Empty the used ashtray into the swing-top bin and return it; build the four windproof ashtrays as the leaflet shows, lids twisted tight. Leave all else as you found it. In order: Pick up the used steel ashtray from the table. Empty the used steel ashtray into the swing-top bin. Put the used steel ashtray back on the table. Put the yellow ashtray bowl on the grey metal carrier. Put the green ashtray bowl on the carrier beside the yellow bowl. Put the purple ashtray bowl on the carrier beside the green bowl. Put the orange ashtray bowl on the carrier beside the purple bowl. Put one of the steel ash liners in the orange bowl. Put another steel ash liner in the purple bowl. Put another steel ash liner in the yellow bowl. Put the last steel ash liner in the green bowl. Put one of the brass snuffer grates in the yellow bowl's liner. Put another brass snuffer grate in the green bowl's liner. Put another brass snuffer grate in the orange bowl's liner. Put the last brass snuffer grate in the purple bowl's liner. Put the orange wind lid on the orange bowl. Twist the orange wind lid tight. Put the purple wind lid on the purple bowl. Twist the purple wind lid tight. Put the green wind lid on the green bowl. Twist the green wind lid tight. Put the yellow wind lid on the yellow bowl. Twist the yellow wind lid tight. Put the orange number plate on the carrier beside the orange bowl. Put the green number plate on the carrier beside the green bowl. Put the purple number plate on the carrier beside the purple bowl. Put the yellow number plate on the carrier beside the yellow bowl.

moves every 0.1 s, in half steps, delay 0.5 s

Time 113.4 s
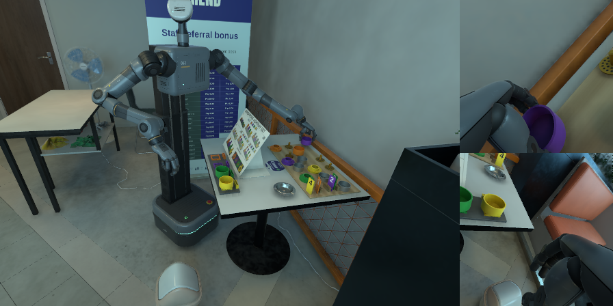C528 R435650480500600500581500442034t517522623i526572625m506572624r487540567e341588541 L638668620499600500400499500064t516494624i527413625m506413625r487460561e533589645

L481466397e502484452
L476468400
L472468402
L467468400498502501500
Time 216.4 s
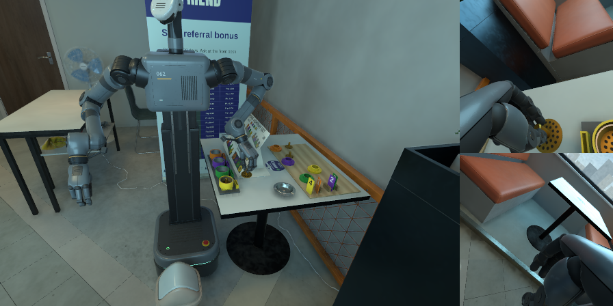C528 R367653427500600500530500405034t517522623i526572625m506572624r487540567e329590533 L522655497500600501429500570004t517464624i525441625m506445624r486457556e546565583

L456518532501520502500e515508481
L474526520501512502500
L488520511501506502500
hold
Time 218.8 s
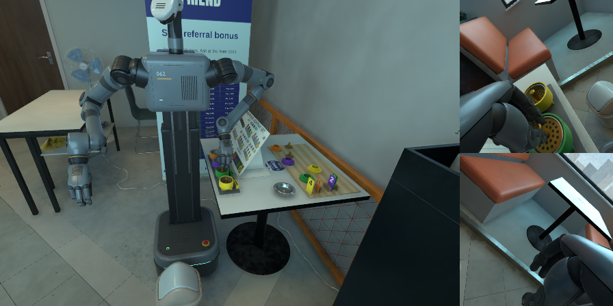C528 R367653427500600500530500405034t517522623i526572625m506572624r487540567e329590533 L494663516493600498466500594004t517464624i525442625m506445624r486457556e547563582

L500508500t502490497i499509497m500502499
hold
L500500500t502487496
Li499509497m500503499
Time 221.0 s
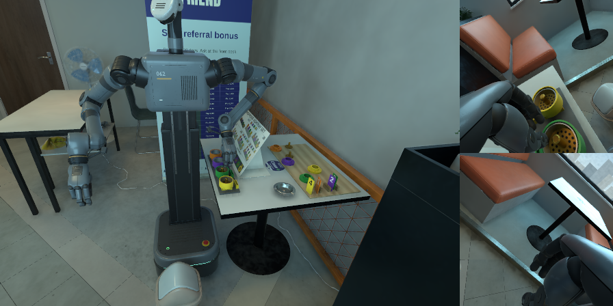C528 R367653427500600500530500405034t517522623i526572625m506572624r487540567e329590533 L499658513494600498462500592016t517470624i525436625m506438624r487458558e549558581

L567478416499468498500e510538468
L568472418499470498500e512534462
L570464421501472497500e515524459
L570458426502476499500
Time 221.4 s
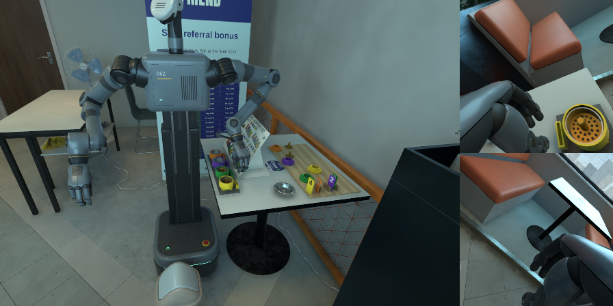C528 R367653427500600500530500405034t517522623i526572625m506572624r487540567e329589533 L514657499495600498445499583024t516473623i525433625m506434624r487460565e553558575

L574454435502482499500
L581450443501488497500
L587448455
L591448467501502497500e518436486
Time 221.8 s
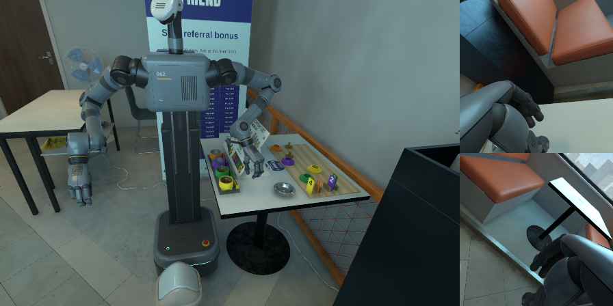C528 R367653427500600500530500405034t517522623i526572625m506572624r487540567e329590533 L531651478497600497425500566023t516473624i525434625m506434624r487460567e555566569

L595450483502510499500e509430504
L599452492502516499500e498442519
L601460504499522498500e491456531
L604466514499528498500e484474540
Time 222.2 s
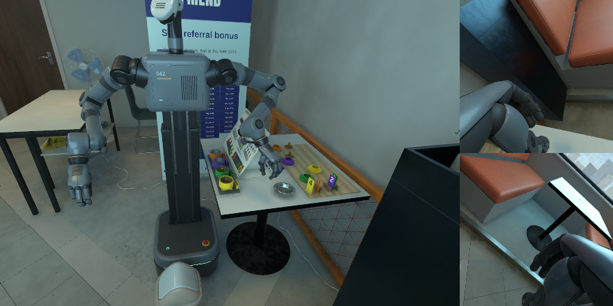C528 R367653427500600500530500405034t517522623i526572625m506572624r487540567e329589533 L548641464498600498417500556023t516473624i525434625m506434624r487460567e559565561

L607476524501532497500e480502544
L604484528501534497500e483516533
L582502528501528497500e487526522
L555512519501520497500e495520507
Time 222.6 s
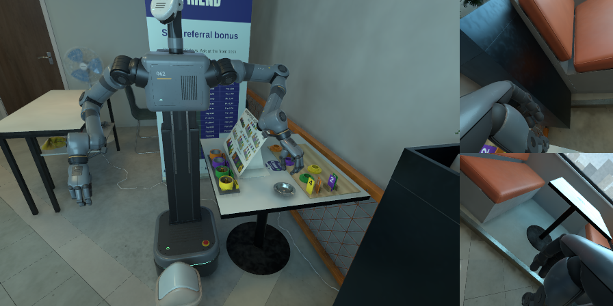C528 R367653427500600500530500405034t517522623i526572625m506572624r487540567e329589533 L566632461498600499421499562023t516473624i525434625m506434624r487460567e561552561

L526514511501512497500e497510504
Le497506504
L500500500500500500500
hold
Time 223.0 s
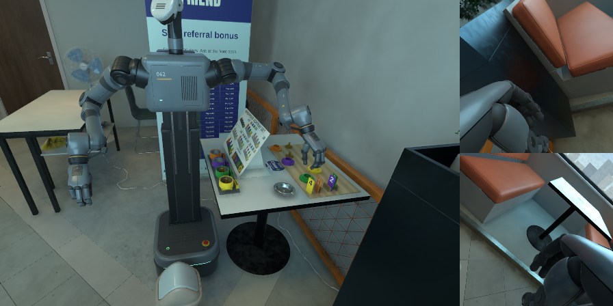C528 R367653427500600500530500405034t517522623i526572625m506572624r487540567e329590533 L591627466498600500440499580023t516473624i525434625m506434624r487460567e557550569

hold
R500498500
R500488500e500492500 L500490500e500490500
R500474500e500474500 L498472501e500472500
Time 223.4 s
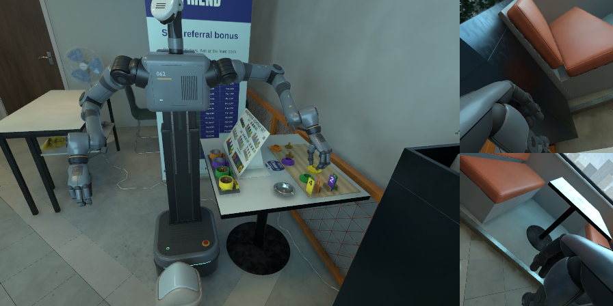C528 R367653427500600500530500405034t517522623i526572625m506572624r487540567e329589532 L596629468499600500446500584023t516473624i525434625m506434624r487460567e556553571

R500460500e500460500 L498458501e500458500
R500458500e500456500 L500456500e500456500
R500462500e500460500 L500462500e500460500
R500474500e500472500 L500476500e500472500
hold
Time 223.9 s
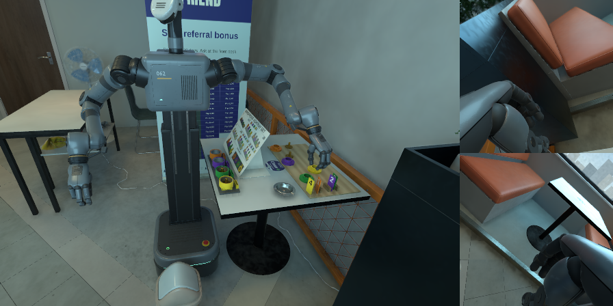C528 R367652427500600500530500405034t517522623i526572625m506572624r487540567e329589533 L596628468499600500445500584023t516473624i525434625m506434624r487460567e557553570

L500498500
hold
hold
hold
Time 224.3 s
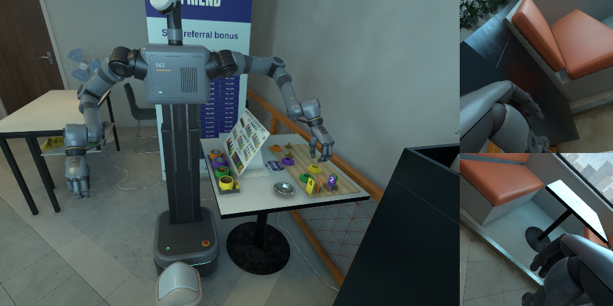C528 R367643427500600500530500405034t517522623i526572625m506572624r487540567e329580532 L596619468499600500445500584023t516473624i525434625m506434624r487460567e557543570

B498500502
B491500511
B481500527
R500498504 L500498509 B470499544
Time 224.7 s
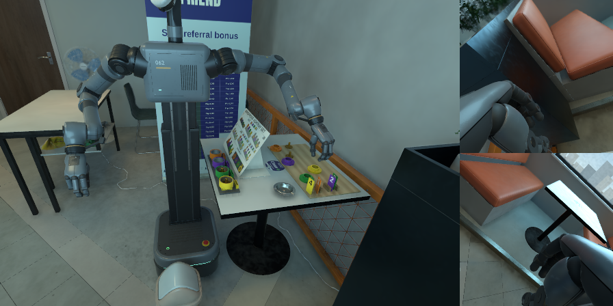C528 R367642427500600500530500405034t517522623i526572625m506572624r487540567e329579532 L596618468499600500445500584023t516473624i525434625m506434624r487460567e557542570

L500496513 B460498557
R502494508 L500496513 B452497565
R500496504 B448497570
B447496572
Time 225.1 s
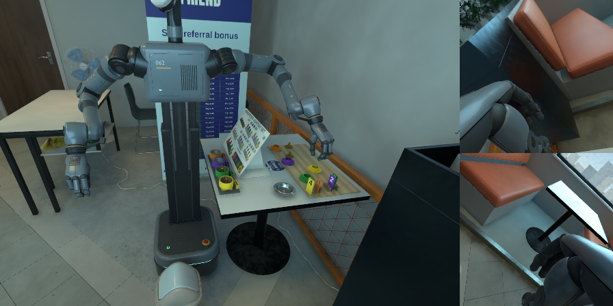C528 R369642427500600500532500405034t517522623i526572625m506572624r487540567e329579533 L597618472499600500444499583023t516473624i525434625m506434624r487460567e556542573

B448496571
B451497565
B457497555
B465498545
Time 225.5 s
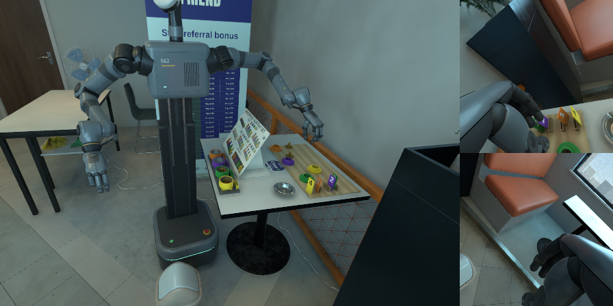C528 R384642435500600500548500412034t517522623i526572625m506572624r487540567e326579532 L601618520499600500431499572023t516473624i525434625m506434624r487460567e544542607

L502500495 B475499532
R500504496 L504502491 B487499515
R499504494 L505502488
hold
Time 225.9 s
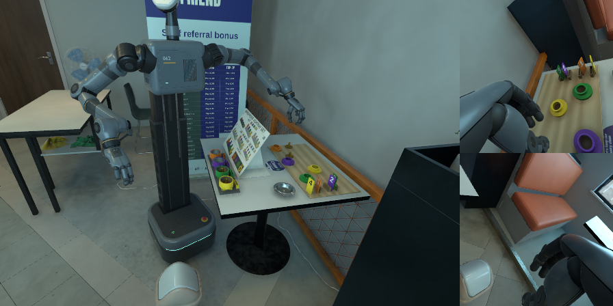C528 R399642448500600500565500424034t517522623i526572625m506572624r487540567e323579530 L594618576499600499417500556023t516473624i525434625m506434624r487460567e520542650

hold
hold
hold
hold
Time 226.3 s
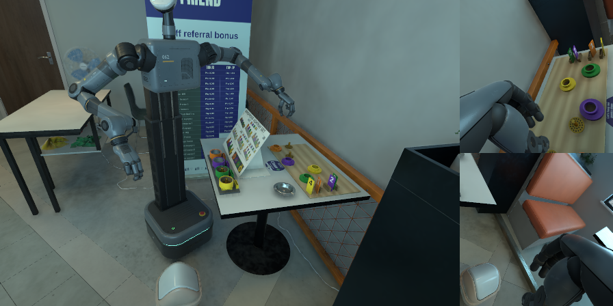C528 R404641455500600499571499430034t517522623i526572625m506572624r487540567e321579530 L587617598499600499413500549023t516473624i525434625m506434624r487460567e505542669

hold
hold
hold
hold
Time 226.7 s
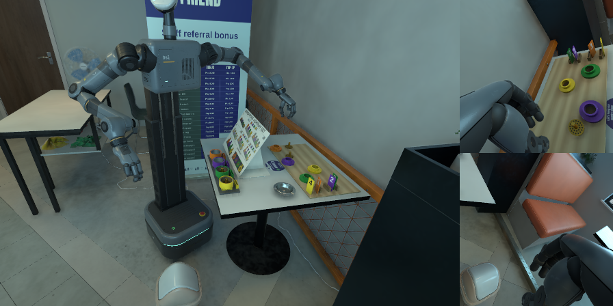C528 R404642453500600500571500429034t517522623i526572625m506572624r487540567e321578530 L588618595499600500413499549023t516473624i525434625m506434624r487460567e506542668

L521488510500506500500
L543478518500514500500e520482487
L558480533500522500500e522484486
L562490547500528500500e523490484
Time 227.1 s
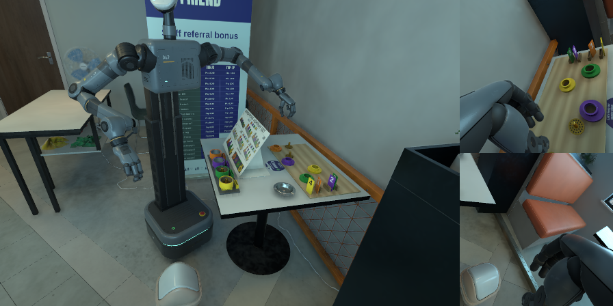C528 R404642453500600500571500429034t517522623i526572625m506572624r487540567e321578530 L588618596499600499413500549023t516473624i525434625m506434624r487460567e505542669

L549522556500528500500
L531554556500524500500
L517580550500518500500
L511590535500514500500
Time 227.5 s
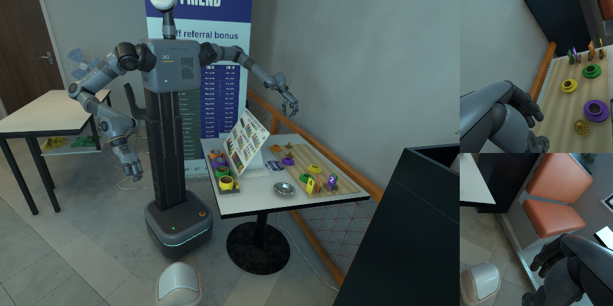C528 R404642454500600500571500429034t517522623i526572625m506572624r487540567e321578530 L592615598499600500415499553023t516473624i525434625m506434624r487460567e507540667

L509598522502510499500
L511600512502508499500
L513600507501506497500
L512596505499506498500
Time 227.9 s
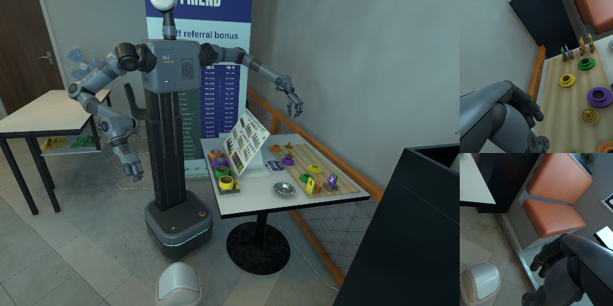C528 R404642454500600500571500429034t517522623i526572625m506572624r487540567e321579530 L603622611498600499428499570023t516473624i525434625m506434624r487460567e512542664

L508588503
L507576501502502499500
L504560500
L502542499
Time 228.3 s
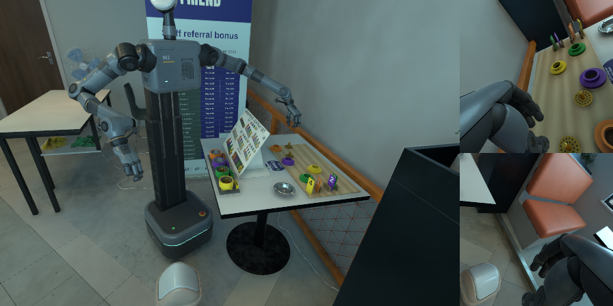C528 R404642454500600500571500429034t517522623i526572625m506572624r487540567e321579530 L605640615498600500433499574023t516473624i525434625m506434624r487460567e514557659

L500524500
L501508502500500500500
hold
hold
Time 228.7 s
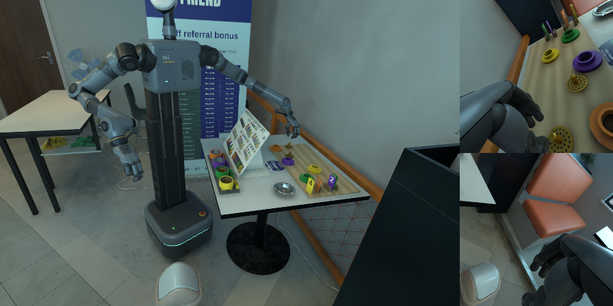C528 R404642454500600500571500429034t517522623i526572625m506572624r487540567e321579530 L608661616499600500436499577023t516473624i525434625m506434624r487460567e516572648

L500510500
L498522501
L497526499
L499522498t500497500i500502500m500502500
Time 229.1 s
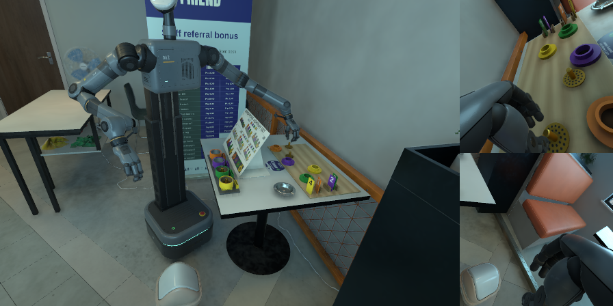C528 R404642454500600500571500429034t517522623i526572625m506572624r487540567e321579530 L608666616499600500436499577023t516473624i525434625m506434624r487460567e517576643

L500516500t500495500i500505500m500505500
L500510500
Lt500495500i500505500m500505500
Lt500496500i500505500m500505500
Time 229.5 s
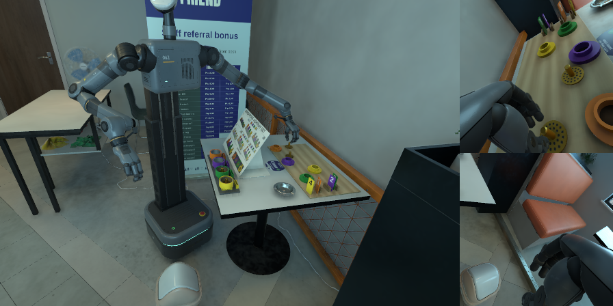C528 R404642454500600500571500429034t517522623i526572625m506572624r487540567e321579530 L608668616499600500436499577023t516473624i525434625m506434624r487460567e518577641

Lt500496500i500505500m500505500
Lt500498500m500505500
Lt500501500i500500499m500505500
Lm500505500
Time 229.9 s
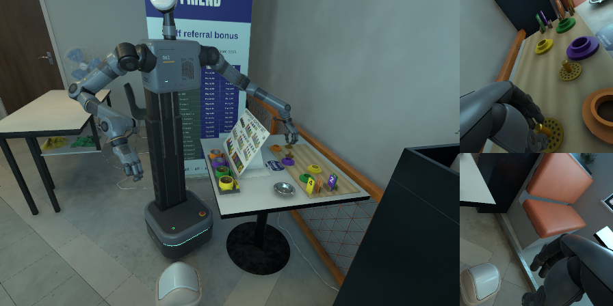C528 R404642454500600500571500429034t517522623i526572625m506572624r487540567e321579530 L607672616499600500436499577014t516469624i525438625m506438624r487460567e519579637

Lt501496499i500503499m500500499
Lt501490497i500506499m500501498r500500498
L500498500t501489497m500501498r500500497
L500488500i499506498m500503498
